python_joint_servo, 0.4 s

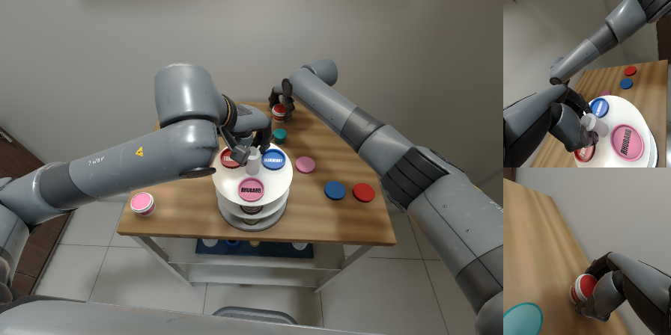R joints 59 17 -49 50 55 -49 -2, 746 -32 29, 1 0 -100, 80 60 1, 40, tips 16 19 123, 26 77 125, 6 75 124, -13 41 59. L joints 34 48 -42 143 41 -87 43, 435 37 193, 0 0 -100, -81 59 0, 30, tips 17 -22 124, 26 -71 125, 6 -67 125, -14 -43 56. Torso joints 696. Base. Head 5 55. Camera 122 7 590, 57 5 -82, 9 -100 0
right.servo_j([1.029, 0.295, -0.847, 0.872, 0.957, -0.847, -0.027])
right.gripper.move(0.040)
right.move_thumb(0.016, 0.019, 0.123)
right.move_index(0.026, 0.077, 0.125)
right.move_middle(0.006, 0.075, 0.124)
right.move_ring(-0.013, 0.041, 0.059)
left.servo_j([0.592, 0.841, -0.735, 2.499, 0.712, -1.513, 0.742])
left.gripper.move(0.030)
left.move_thumb(0.017, -0.022, 0.124)
left.move_index(0.026, -0.071, 0.125)
left.move_middle(0.006, -0.067, 0.125)
left.move_ring(-0.014, -0.043, 0.056)
torso.move(0.696)
base.move(0.000, 0.000, 0.000)
head.move(0.095, 0.960)

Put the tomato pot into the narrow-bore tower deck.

right.servo_j([1.031, 0.326, -0.833, 0.942, 0.945, -0.895, 0.006])
right.gripper.move(0.025)
right.move_thumb(0.019, 0.039, 0.119)
right.move_index(0.025, 0.063, 0.123)
right.move_middle(0.006, 0.065, 0.122)
right.move_ring(-0.013, 0.042, 0.057)
left.servo_j([0.693, 0.845, -0.578, 2.410, 0.964, -1.524, 0.578])
left.gripper.move(0.049)
left.move_thumb(0.017, -0.014, 0.124)
left.move_index(0.027, -0.079, 0.125)
left.move_middle(0.006, -0.079, 0.125)
left.move_ring(-0.013, -0.041, 0.065)
head.move(0.092, 0.959)
